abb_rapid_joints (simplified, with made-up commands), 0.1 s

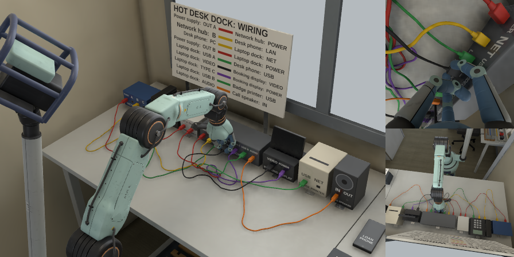R joints -3 23 75 0 57 4, 623 39 43, 21 3 -98, 98 -2 21, 23, tips 0 28 102, 17 0 147, -14 -1 147. Torso joints 41. Base. Camera -504 -883 1179, 59 56 -58, 65 -76 -7
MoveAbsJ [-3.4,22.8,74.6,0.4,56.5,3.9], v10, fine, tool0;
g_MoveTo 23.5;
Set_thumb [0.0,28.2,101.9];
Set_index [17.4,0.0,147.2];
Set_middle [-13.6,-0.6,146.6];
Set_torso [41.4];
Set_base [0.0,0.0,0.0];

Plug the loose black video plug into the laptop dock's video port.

MoveAbsJ [-3.2,23.3,73.8,0.7,56.6,3.1], v40, fine, tool0;
g_MoveTo 9.0;
Set_index [-6.1,3.9,138.3];
Set_middle [7.5,3.8,138.6];
